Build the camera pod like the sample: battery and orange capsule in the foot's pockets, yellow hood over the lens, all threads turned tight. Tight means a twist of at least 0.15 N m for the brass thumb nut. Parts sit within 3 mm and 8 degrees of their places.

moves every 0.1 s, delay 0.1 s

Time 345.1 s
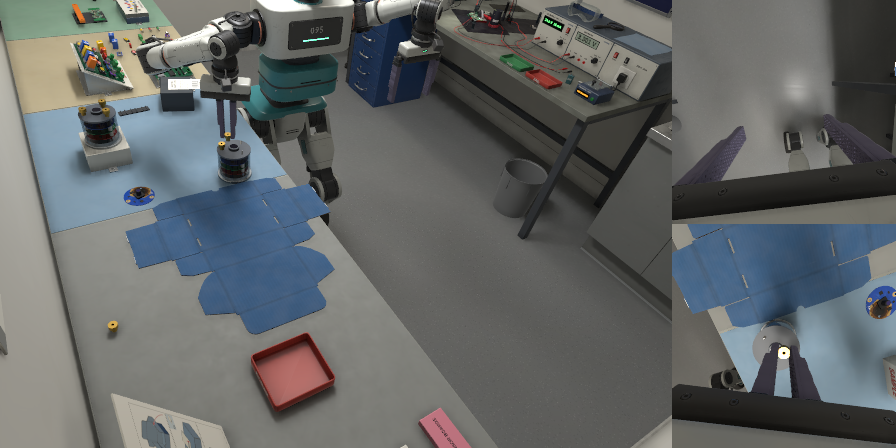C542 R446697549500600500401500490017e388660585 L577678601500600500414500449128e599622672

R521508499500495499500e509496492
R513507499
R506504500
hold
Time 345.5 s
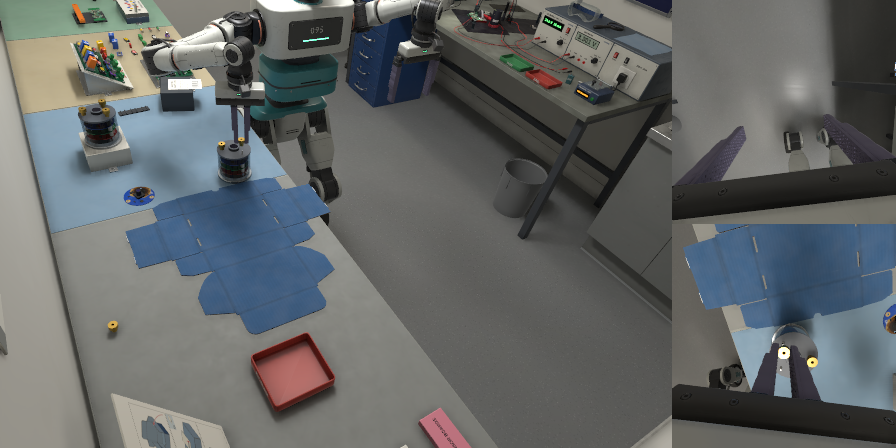C542 R452700549500600500401500485017e391660583 L577678601500600500414500450128e599622672

hold
hold
R500506499
R500511499
R500511499
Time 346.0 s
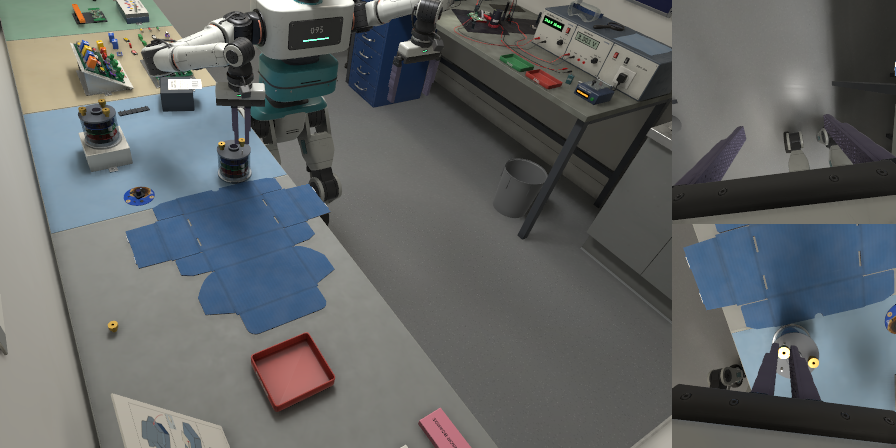C542 R452702549500600500401501485017e390660583 L577678601500600500414500449128e599622672

R500508500
R500506500
R500505500
hold
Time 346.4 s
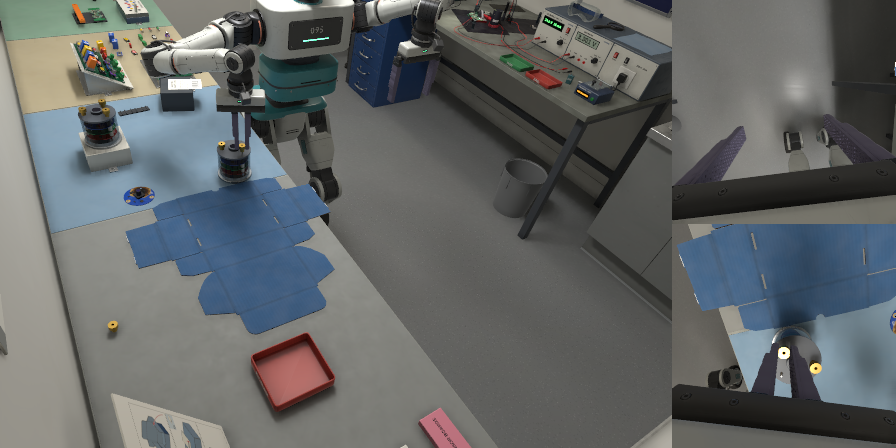C542 R452705549501600500401501485017e390661584 L577678601500600500414500449128e599622672

hold
hold
R500503500
R500505500499503501500
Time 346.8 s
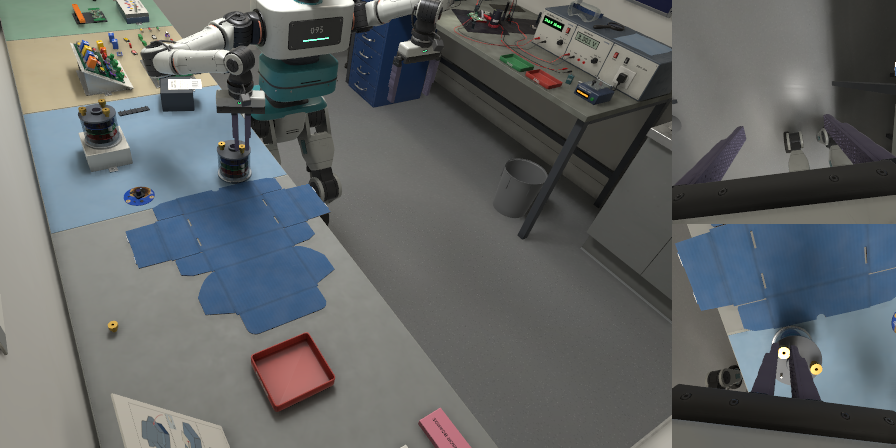C542 R452706549500600500401501485017e390661584 L577678601500600500414500449128e599622672

R500504499500523501500
R500502499500544500500
R500502499500553500500
R500502499500555500500
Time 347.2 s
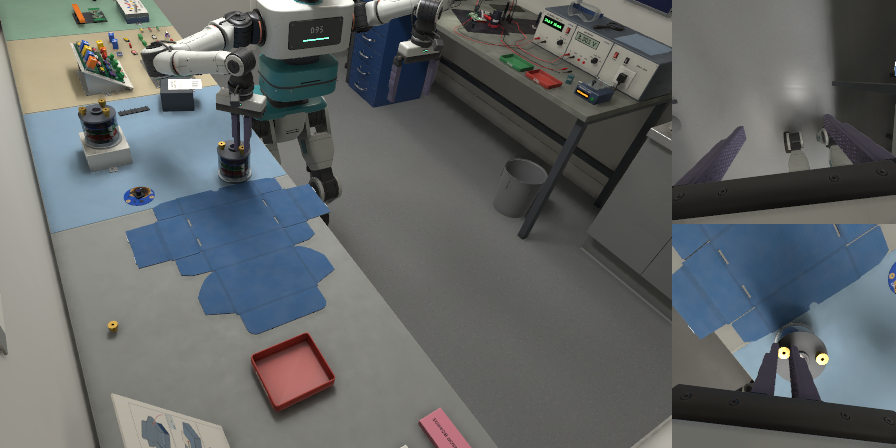C542 R452707549500600500408500538017e390662584 L577678601500600500414500449128e599622672

R500502499500555500500
R500502499500555500500
R500502499500555500500
R500502499500555500500e498497501
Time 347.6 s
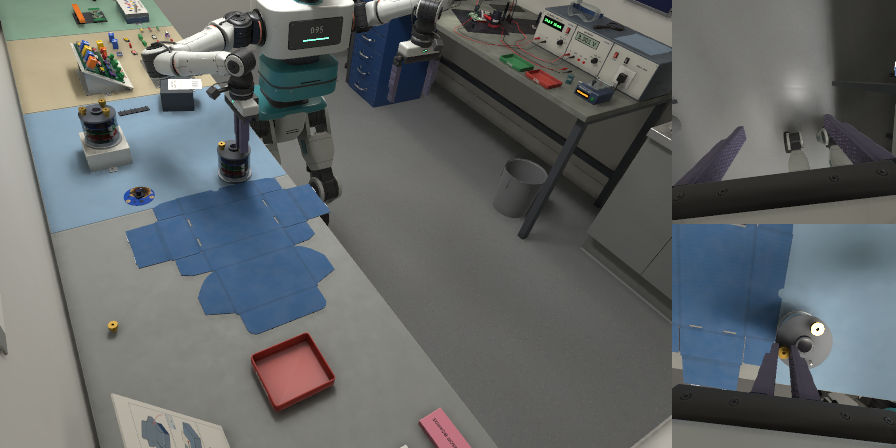C542 R452707549500600500466500594017e390662584 L577678601500600500414500449128e599622672

R500502499500555500500
R500502499500556500500
R500502499500556500500
R500502500500555500500
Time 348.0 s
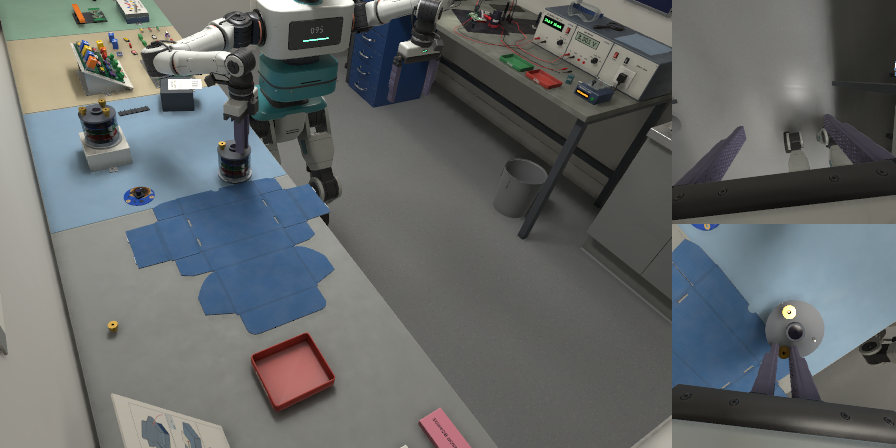C542 R452707549500600500547500588017e390662584 L577678601500600500414500449128e599622672

R500502500500555500500
R500502499500555500500
R500502499500555500500
R500502499500555500500
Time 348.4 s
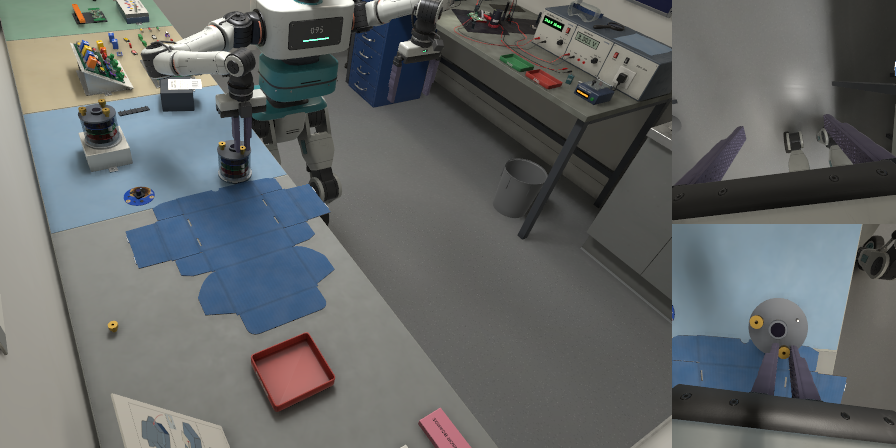C542 R453707549500600500597500525017e390662584 L577678601500600500414500449128e599622672

R499502499500555500500
R499502499500556500500e498496501
R499502499500556500500
R499502500500555500500
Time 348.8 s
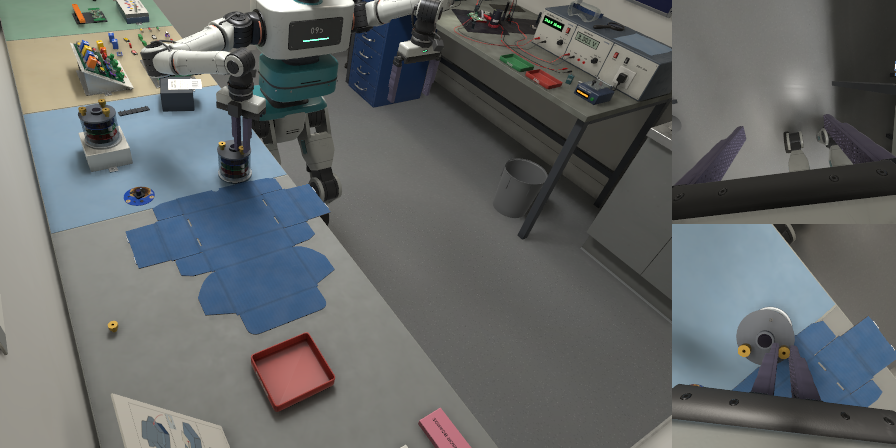C542 R453707549501600500584500445017e389661584 L577678601500600500414500449128e599623672

R499502500500555500500
R499502500500555500500
R499502500500555500500
R499502500501552500510
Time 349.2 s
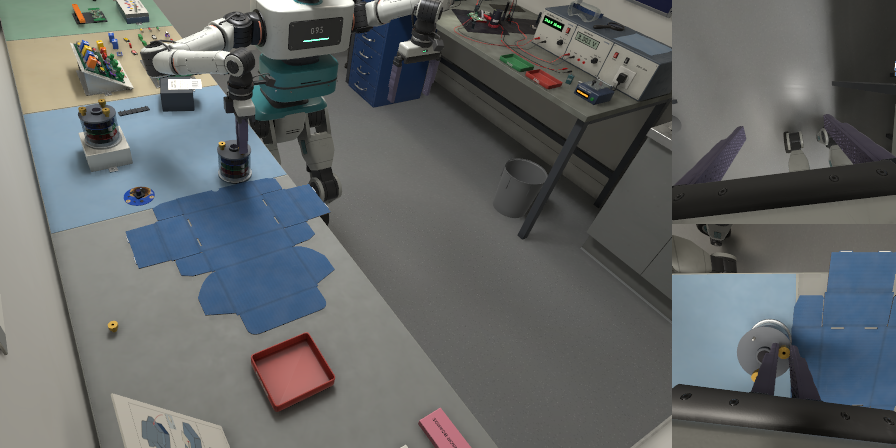C542 R453707549501600500507500400017e389661584 L577678601500600500414500449128e599623672

R499502500501534500500
R499502500500515501500
hold
hold
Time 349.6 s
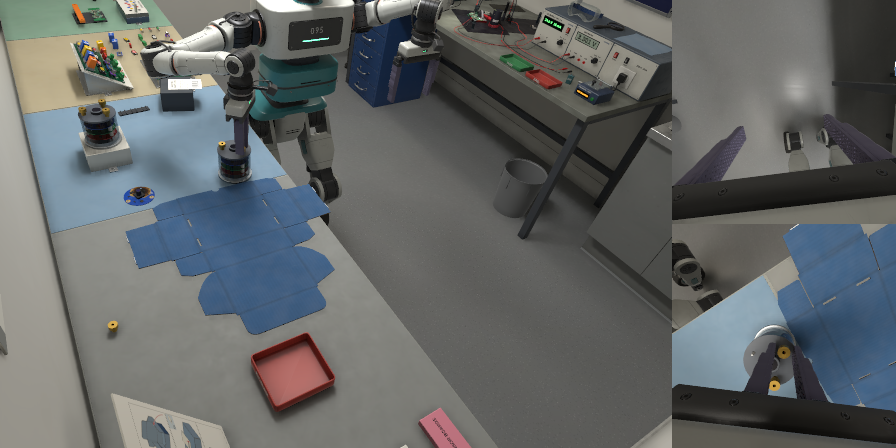C542 R452707549500600500484500401027e390662584 L577678601500600500414500450128e599623672

hold
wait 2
R500500500500477499500
R500500500500455500500
R500500500500448500500
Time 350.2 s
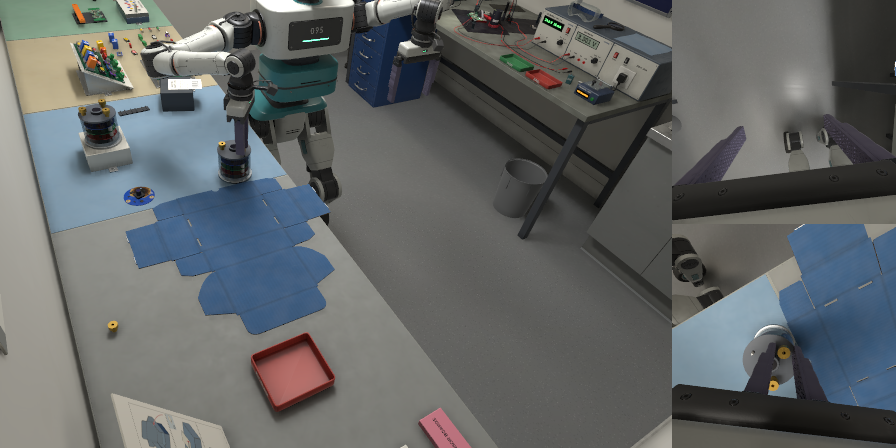C542 R452707549500600500508500400027e389662584 L577678601500600500414500449128e599623672

R501500500500447500500
R500500500500446500500e500498500
R500500500500446500500
R500500500500447500500
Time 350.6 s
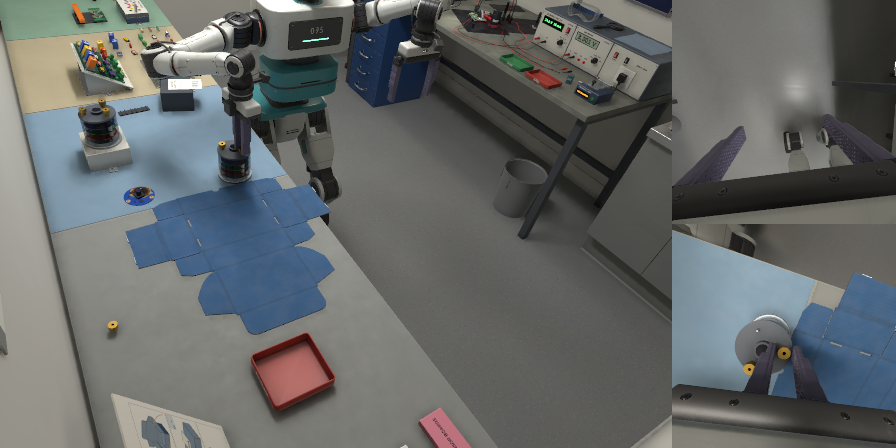C542 R452707549500600500578500437027e390662584 L577678601500600500414500450128e599622672

R500500500500447500500
R500500500500447500500
R500500500500447500500
R500500500500447500500
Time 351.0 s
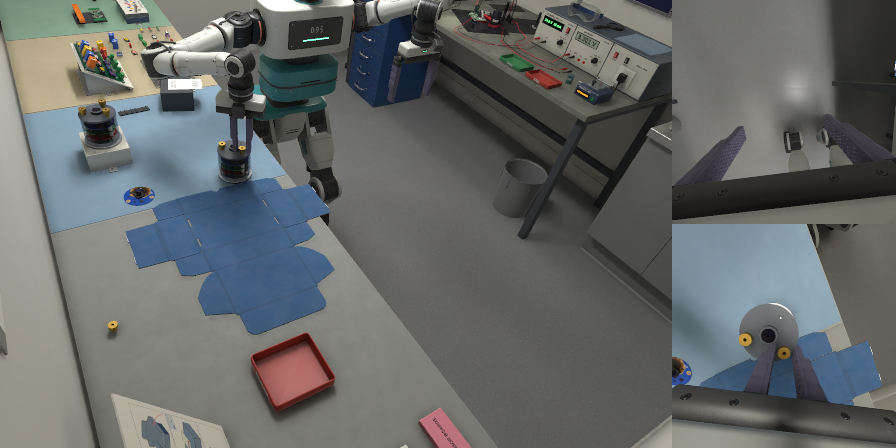C542 R452707549500600500599500513027e390662584 L577678601500600500414500449128e599622672

R500500500500447500500
R500500500500446500500e498497501
R500499500500446500500
R500499500500447500500
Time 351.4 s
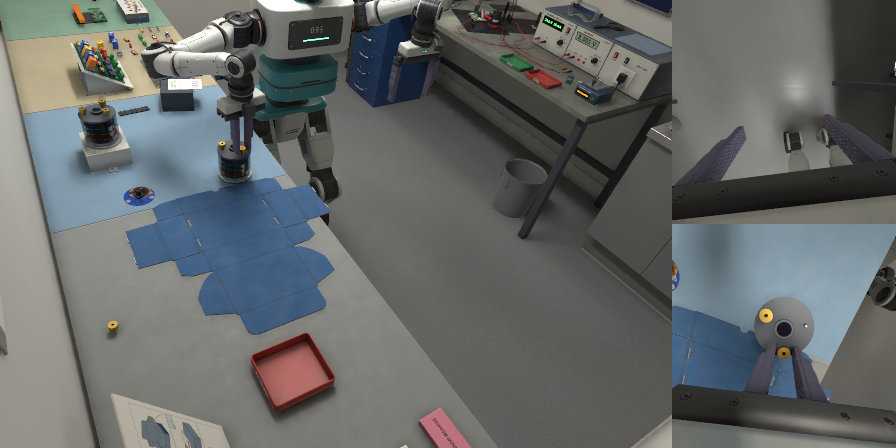C542 R452707549500600500558500581027e390661584 L577678601500600500414500449128e599622672

R500500500500447500500
R500500500500447500500
R500500500500447500500
R500500500500447500500
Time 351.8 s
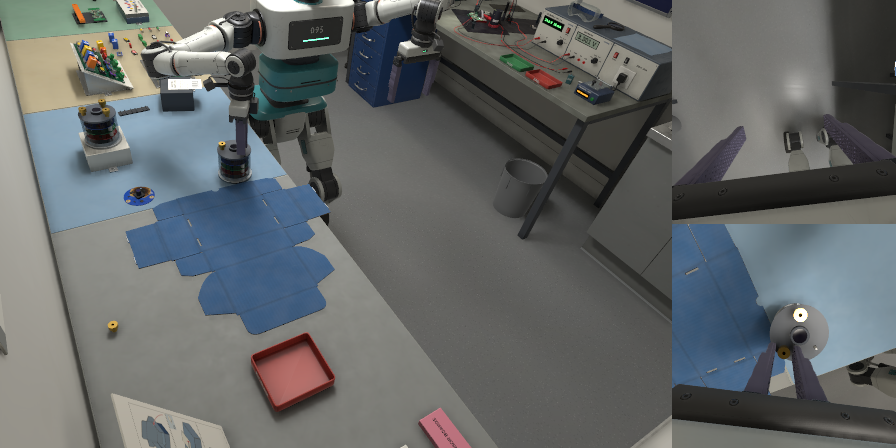C542 R452707549500600500482500598027e390662584 L577678601500600500414500449128e599622672

R500500500501447500500
R499500500501447500500
R500500500500446500500
R500500500499446500500e498496501
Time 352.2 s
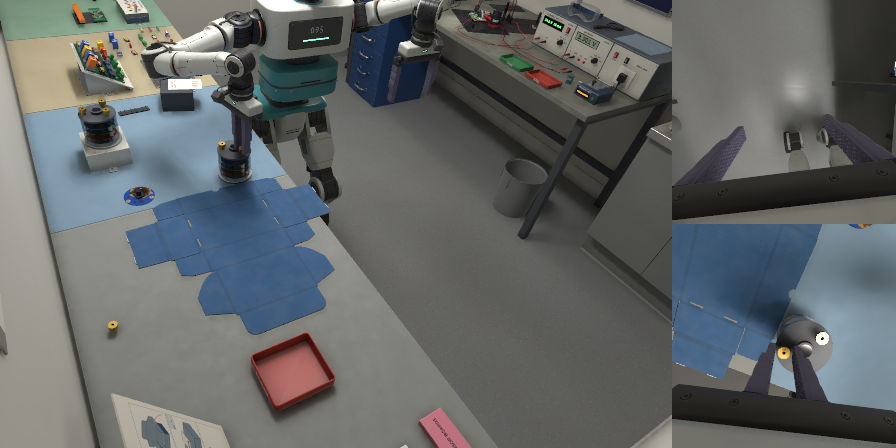C542 R452707549500600500416500554027e390662584 L577678601500600500414500449128e599622672

R500500500500447500500
R500500500500447500500
R500500500500447500500
R500500500500447500500
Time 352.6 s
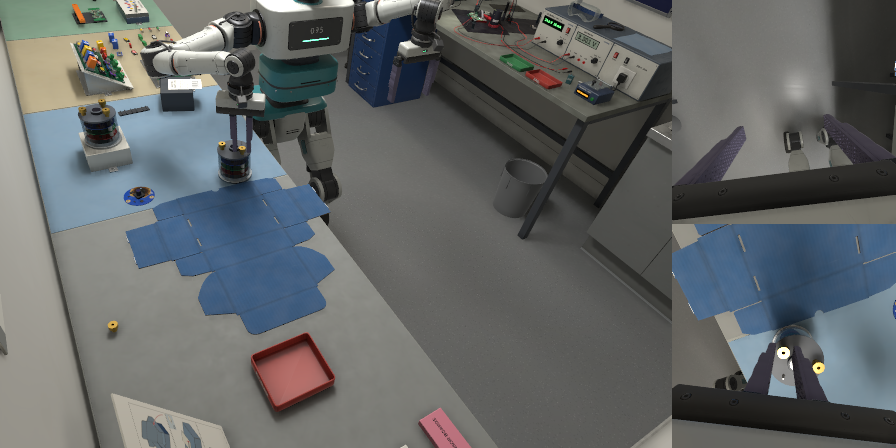C542 R452707549500600500403500476027e389662584 L577678601500600500414500449128e599623672

R500500500500450500486
R500500500500467500500
R500500500500486500500
hold
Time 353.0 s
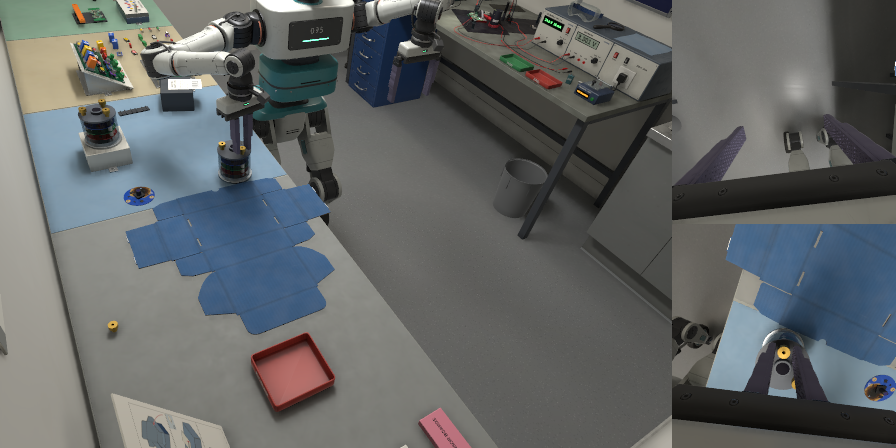C542 R452707549500600500433500426019e390662584 L577678601500600500414500449128e599623672

R500500500500500500491
hold
hold
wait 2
R500500500500522500500
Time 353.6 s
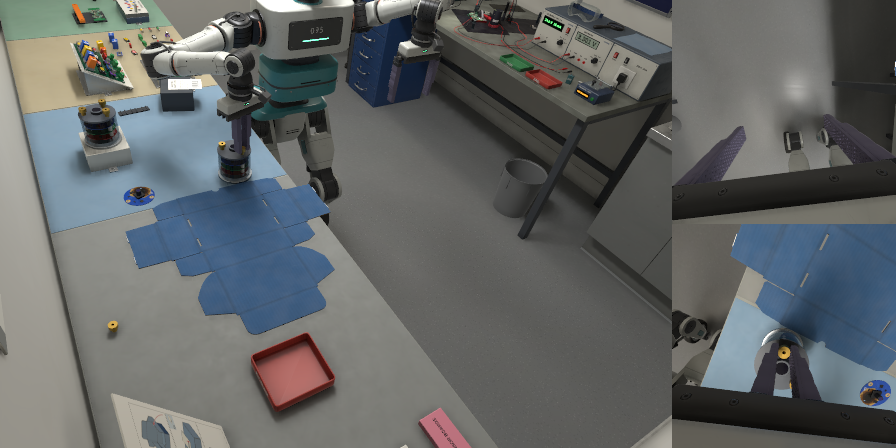C542 R452707549500600500434500425018e390662584 L577678601500600500414500449128e599623672

R500500500500544500500
R500500500500552500500
R500500500500553500500
R500500500500553500500e500498500
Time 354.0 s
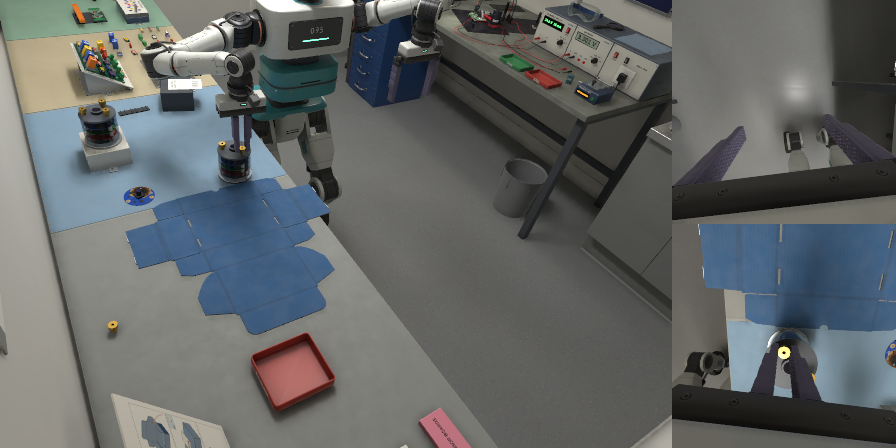C542 R452707549500600500402500478018e390662584 L577678601500600500414500449128e599623672

R500500500500553500500
R499500500500553500500
R499500500500553500500
R499500500500553500500
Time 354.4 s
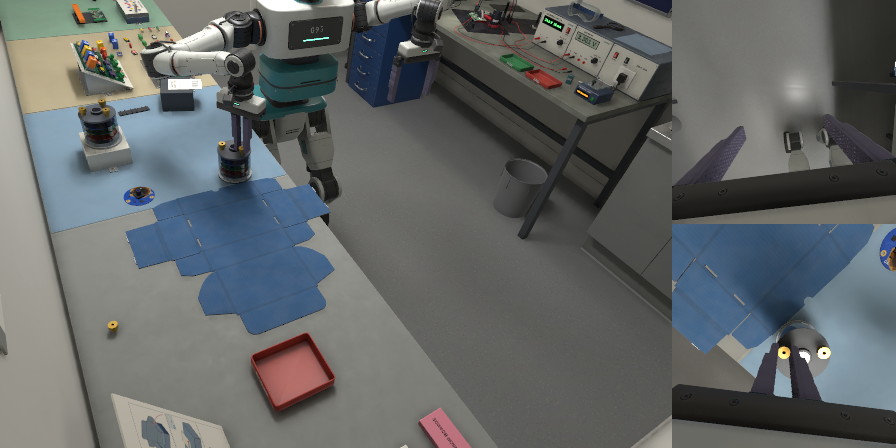C542 R453707549500600500417500555018e390662584 L577678601500600500414500449128e599622672

R500500500501552500500
R500500500501552500500e499496500
R500500500500553500500
R500500501500553500500
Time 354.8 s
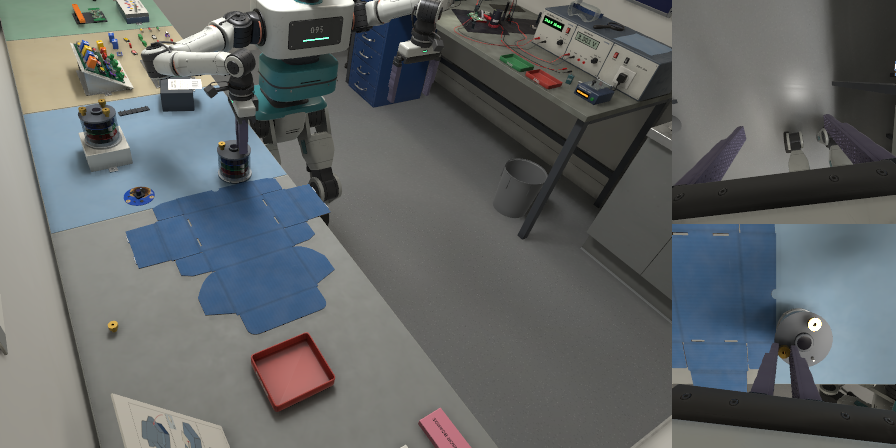C542 R452707549500600500482500598018e390661584 L577679601500600500414500449128e599622672

R500500501500553500500
R500500501500553500500
R499500500500553500500
R499500500500552500500
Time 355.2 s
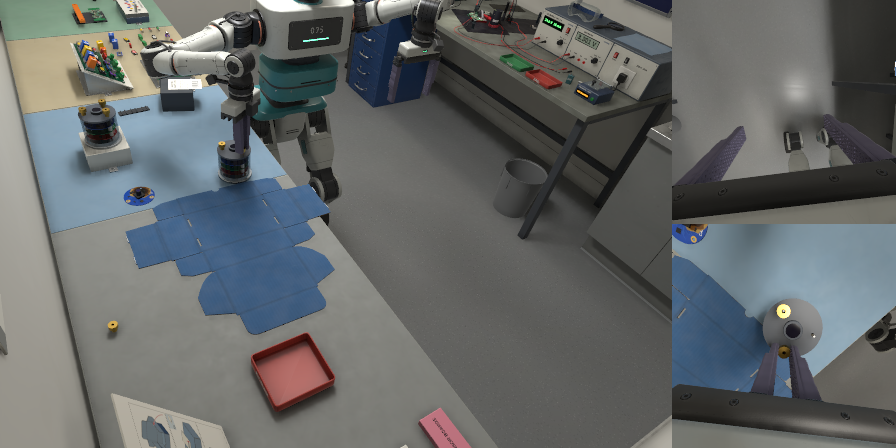C542 R453707549500600500558500581018e390662584 L577678601500600500414500449128e599622672

R500500501500553500500
R500500501500553500500
R500500500501553500500
R500500500501553500500
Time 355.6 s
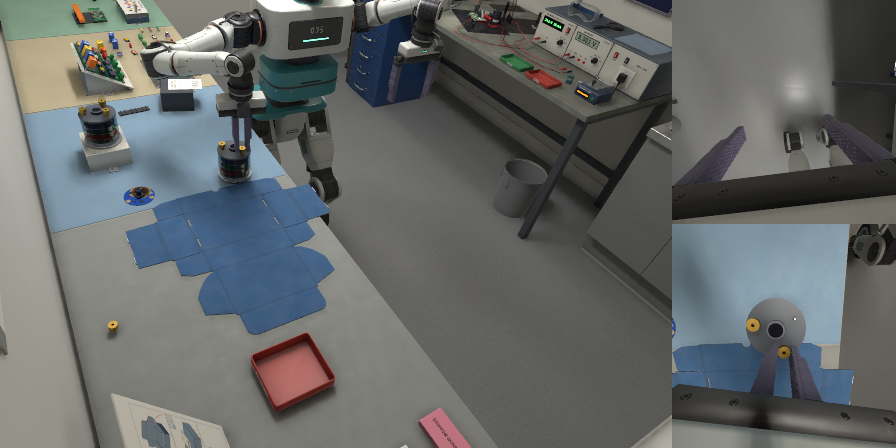C542 R453707549500600500599500514018e390662584 L577678601500600500414500449128e599622672

R500500500500553500500
R500500500500552500500e498496501
R500500500500552500500
R500499500500553500500
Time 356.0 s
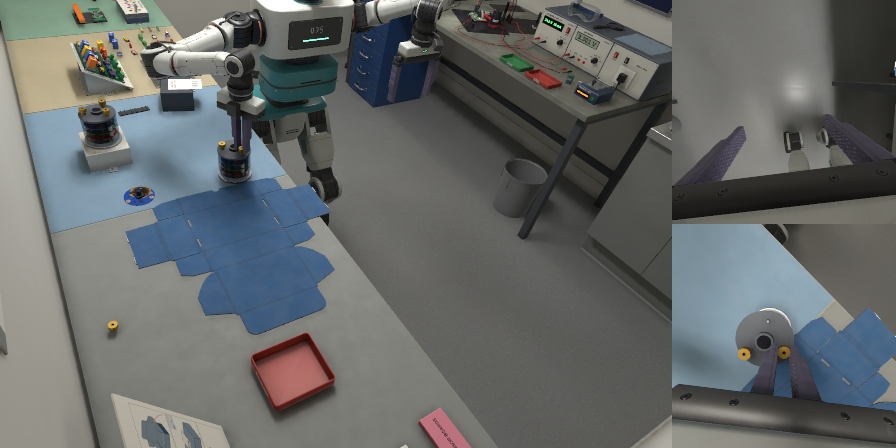C542 R452707549500600500579500439018e389661584 L577678601500600500414500449128e599622672

R500499500500553500500
R500499500500553500500
R500499500500550500510
R500499500500532500509
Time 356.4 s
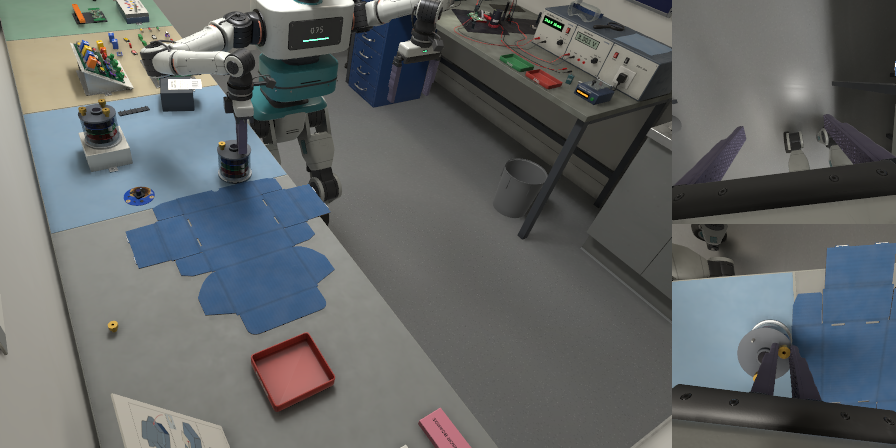C542 R452707549500600500511500401018e389661584 L577678601500600500414500449128e599622672

R500499500500513500500
hold
hold
R500501500500500500500
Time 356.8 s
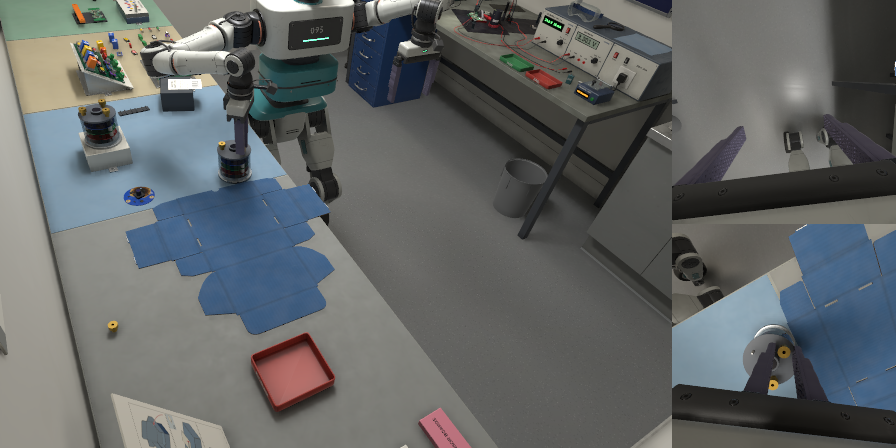C542 R452707549500600500491500400027e389661584 L577678601500600500414500449128e599622672

hold
R500500500
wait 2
R500500500500478500500
R500500500500455500500
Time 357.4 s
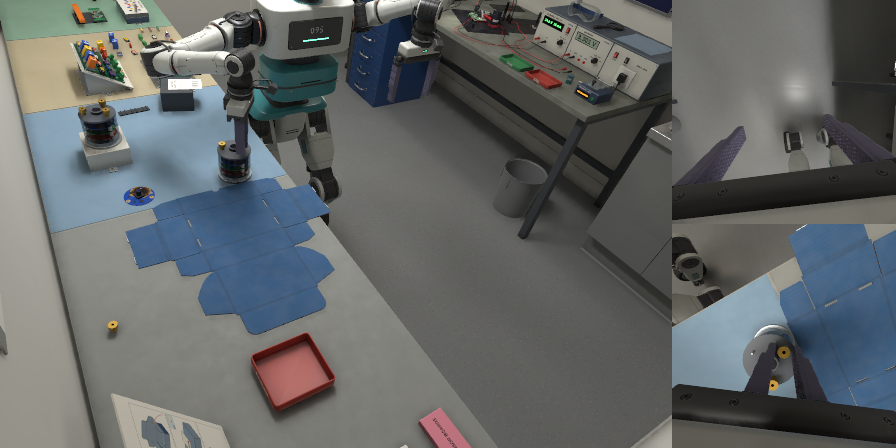C542 R452707549500600500495500400027e389662584 L577678601500600500414500449128e599622672

R500500500500448500500
R500500500500448500500
R500500500500447500500
R500500500500447500500e501497499
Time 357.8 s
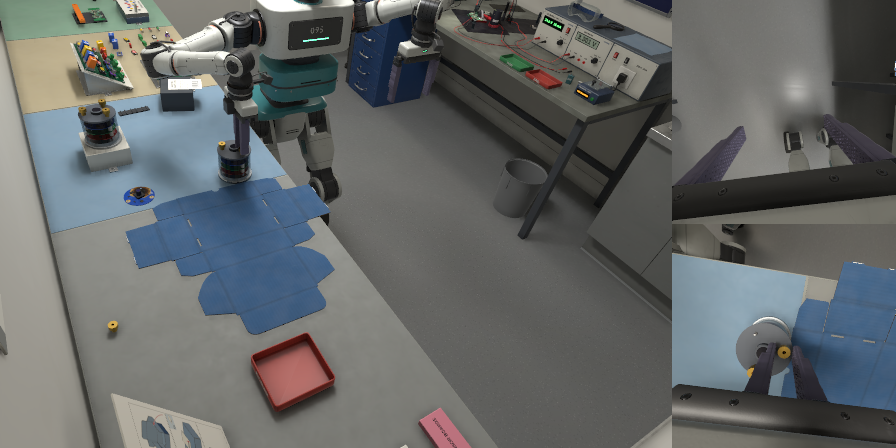C542 R452707549500600500567500426027e390662584 L577678601500600500414500449128e599622672

R500500500500447500500
R500500500500447500500
R500501500500447500500
R500500500500447500500
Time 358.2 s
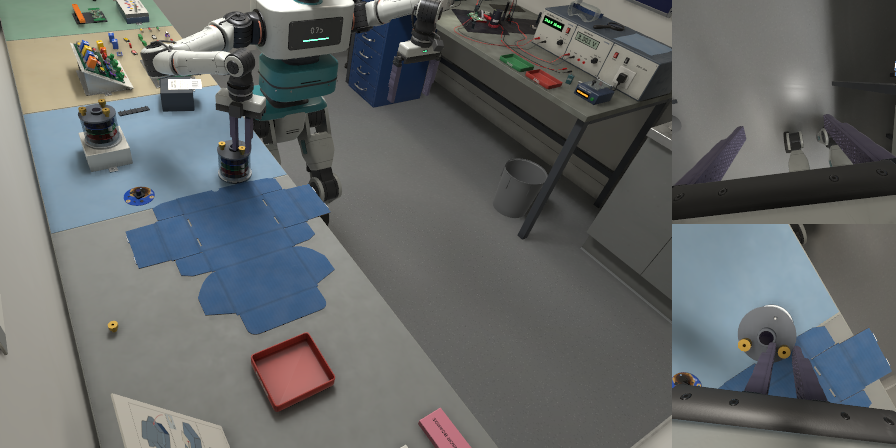C542 R452707549500600501600500497027e390662584 L577678601500600500414500449128e599622672

R500500500500448500500
R500500500500448500500
R500500500500447500500
R500500500500447500500
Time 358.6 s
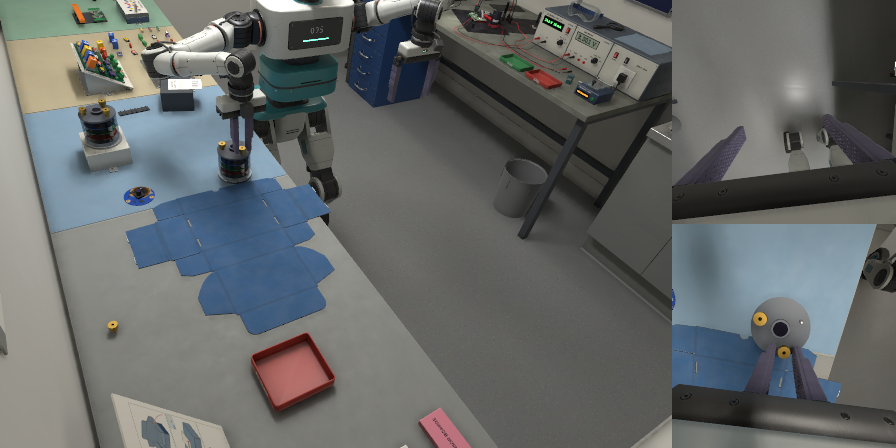C542 R452707549500600500572500570027e390662584 L577678601500600500414500449128e599622672

R500500500500447500500e498497501
R500500500500447499500
R499500500500448499500
R500500500500448500500
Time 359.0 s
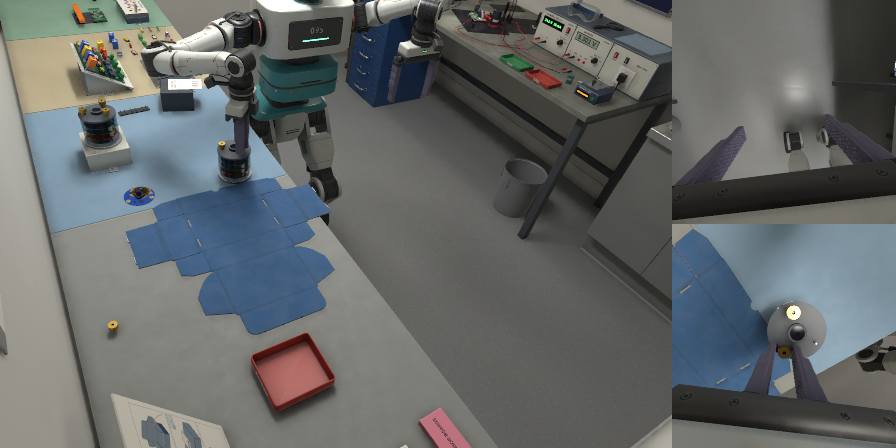C542 R452707549500600500499500600027e389662584 L577678601500600500414500449128e599622672

R500500500500447500500
R500500500500447500500
R500500500500447500500
R500500500500447500500
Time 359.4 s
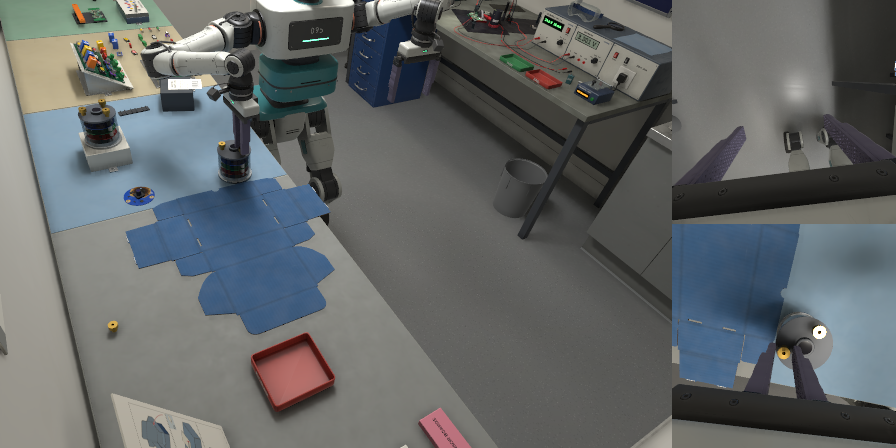C542 R452707549500600500427500569027e390662584 L577678601500600500414500449128e599622672

R500500500500447500500
R500500500500448500500
R500500500500448500500e501497499
R500500500500447500500
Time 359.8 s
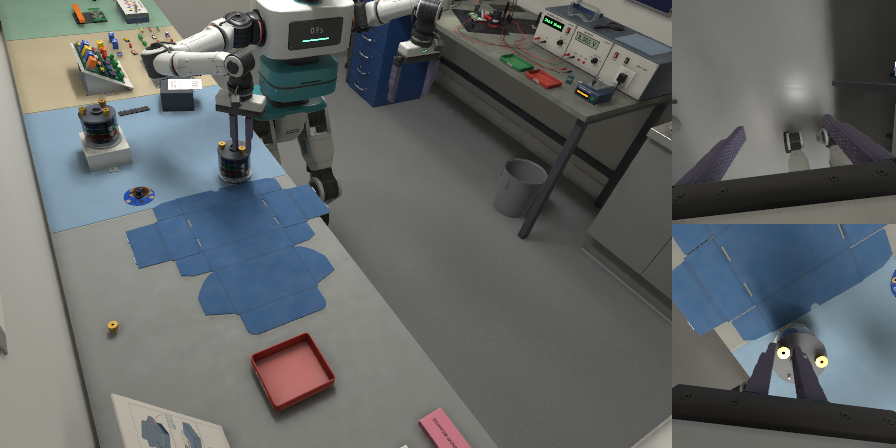C542 R452707549500600500400500496027e390662584 L577678601500600500414500449128e599623672

R500500500499447500500
R500500500499451500486
R500500500500468500500
R500500500500486500500
